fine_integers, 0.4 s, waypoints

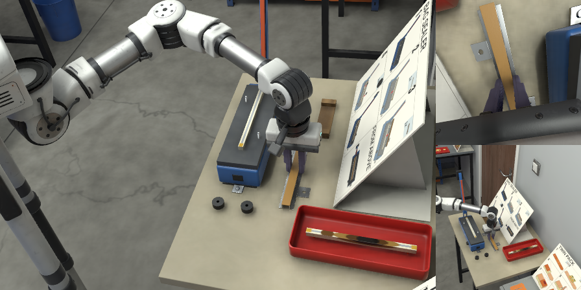R 691 -304 18, 0 1 -100, -70 72 1, 18. Base. Camera 224 -1037 941, 27 67 -69, 86 -48 -14
69138,-30389,1762,-11782,29086,124,1783,0,0,0

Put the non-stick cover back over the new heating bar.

69044,-29667,10743,-11797,29079,103,896,8,21,0
